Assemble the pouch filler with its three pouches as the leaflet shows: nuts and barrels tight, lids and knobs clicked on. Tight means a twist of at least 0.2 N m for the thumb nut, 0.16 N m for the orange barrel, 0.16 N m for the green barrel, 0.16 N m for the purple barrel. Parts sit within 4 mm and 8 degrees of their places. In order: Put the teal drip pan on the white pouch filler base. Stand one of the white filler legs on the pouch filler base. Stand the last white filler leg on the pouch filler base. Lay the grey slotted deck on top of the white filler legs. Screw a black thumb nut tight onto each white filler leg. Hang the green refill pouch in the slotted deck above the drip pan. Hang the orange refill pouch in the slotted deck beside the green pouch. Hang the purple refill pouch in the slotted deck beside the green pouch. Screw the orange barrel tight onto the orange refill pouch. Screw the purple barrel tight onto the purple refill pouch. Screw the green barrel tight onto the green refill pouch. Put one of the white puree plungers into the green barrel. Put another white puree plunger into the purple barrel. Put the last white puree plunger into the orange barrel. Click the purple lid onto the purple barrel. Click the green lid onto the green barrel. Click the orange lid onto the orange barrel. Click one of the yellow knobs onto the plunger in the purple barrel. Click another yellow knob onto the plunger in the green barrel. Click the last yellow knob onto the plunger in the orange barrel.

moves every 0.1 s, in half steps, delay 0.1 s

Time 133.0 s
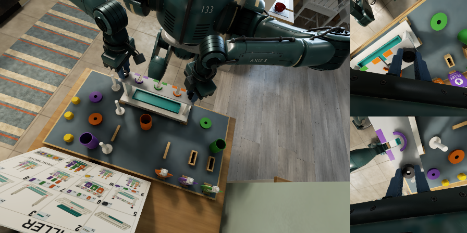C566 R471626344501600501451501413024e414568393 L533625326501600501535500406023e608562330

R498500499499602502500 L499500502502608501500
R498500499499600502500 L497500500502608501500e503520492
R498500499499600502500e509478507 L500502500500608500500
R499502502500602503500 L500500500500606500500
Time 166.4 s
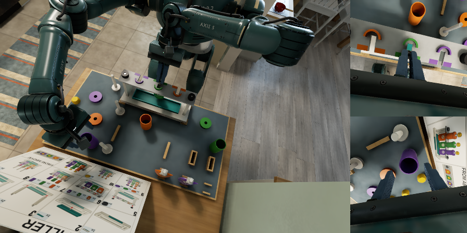C566 R442640288499600501455501411062e437584362 L504625340487590458404500529006e576560328

L496500489
L496500489
L497500488
L499500489
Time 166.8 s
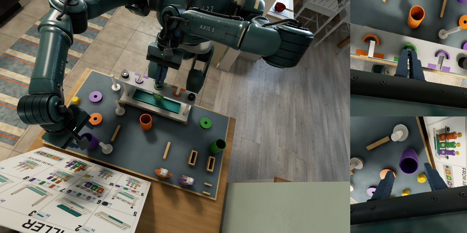C566 R442640288499600501455501411062e437584362 L503625337487590458404500529006e576561328

L497500490
hold
hold
hold
L500500500500500500514
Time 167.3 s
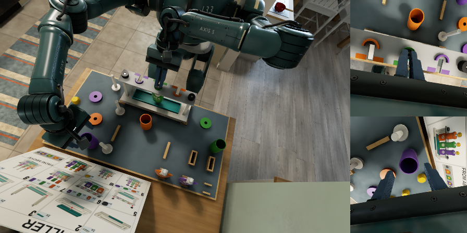C566 R442640288500600501455501411062e437584362 L503625336487590458404500529006e577562328

hold
hold
hold
L501496498
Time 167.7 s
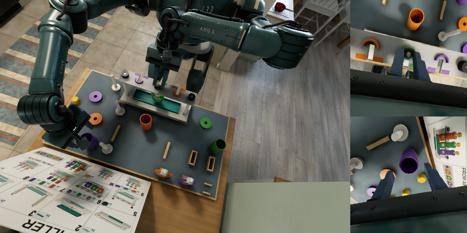C566 R442640288500600501455501411062e437584362 L503625336487590458404500529020e577562328

L500488497
L501478483
L503470460503500500500
L507472432503500500510
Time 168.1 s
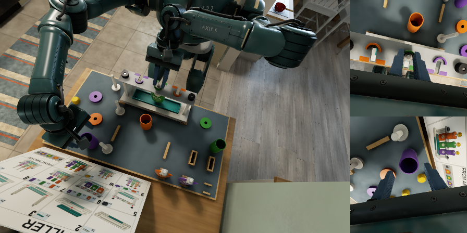C566 R442640288500600501455501411062e437584362 L503622333487590458404500529020e578561328

L510480406504502498500e539512492
L512488387504502498500e536518490
L512496377504500498500e527524488
L513504376504500498500e517528488
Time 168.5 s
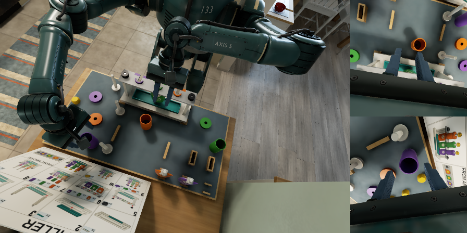C566 R442640288499600501455501411062e437584362 L505618311488592462405500530030e586564326

L512512377503500500500e507532488
L512520377503500500500e495534486
L512528380503500500500e485538486
L512534387503500500500e476536489
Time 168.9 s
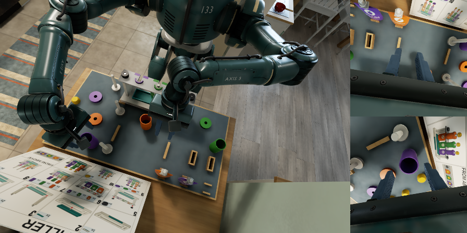C566 R442640288499600501455500411062e437584362 L508621283489593465405500530030e587571323

L509536398501502498500e466534491
L505530418501502498500
L503520447
L499510472
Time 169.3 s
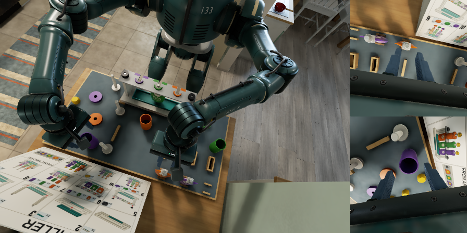C566 R442640288499600501455501411062e437584362 L511628263489594468405500531030e581578321

L499504489
hold
hold
hold
hold
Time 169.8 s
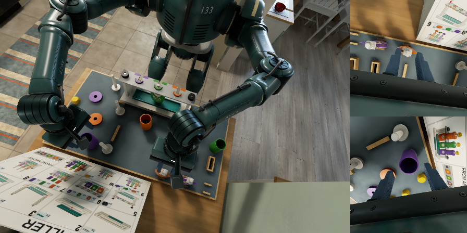C566 R442640288499600501455501411062e437584362 L511629261489594467405500531030e579580321

L499510502500498500500
L499520502502496501500
L499526502
L500524500
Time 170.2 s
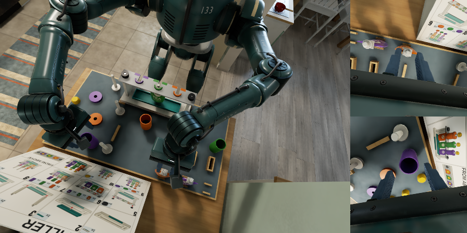C566 R442640288500600501455501411062e437584362 L510631261489594467404500529030e579581321

L500518500
L500512500498500499470
hold
hold
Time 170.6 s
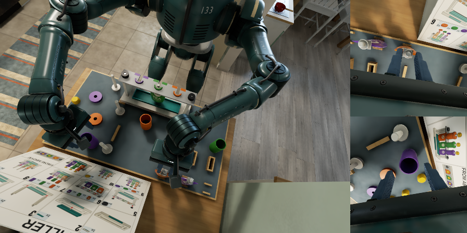C566 R442640288500600501455501411062e437584362 L510635261490594467404500529025e579583320

hold
hold
hold
hold
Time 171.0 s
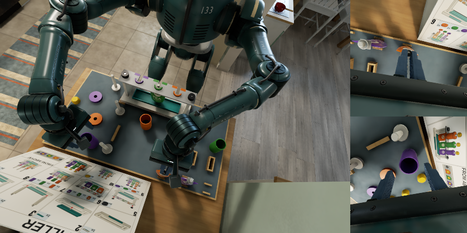C566 R442640288500600501455501411062e437584362 L510635261490594467404500529006e579583320

L500492500
L499480502
L501462508
L505448519e514468505
L511438541e529458508
